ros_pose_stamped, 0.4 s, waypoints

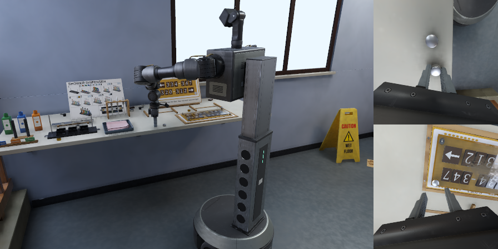R 405 -399 123, 0 1 -100, 7 100 1, 43. L 535 220 21, 0 1 -100, -72 70 0, 24. Base. Camera -792 1357 646, 63 -70 -34, -74 -67 -1
right_pose: {position: {x: 0.4053, y: -0.3989, z: 0.1227}, orientation: {x: -0.037, y: -0.999, z: -0.003, w: 0.001}}
right_gripper: {position: 0.0433}
left_pose: {position: {x: 0.5351, y: 0.2196, z: 0.0213}, orientation: {x: -0.390, y: 0.921, z: 0.002, w: 0.002}}
left_gripper: {position: 0.0236}
base: {forward: 0.0000, left: 0.0000, turn_left: 0.000}

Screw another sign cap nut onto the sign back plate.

right_pose: {position: {x: 0.4052, y: -0.3990, z: 0.1227}, orientation: {x: -0.037, y: -0.999, z: -0.003, w: 0.001}}
left_pose: {position: {x: 0.5350, y: 0.2199, z: 0.1222}, orientation: {x: -0.385, y: 0.923, z: 0.002, w: 0.002}}
left_gripper: {position: 0.0147}
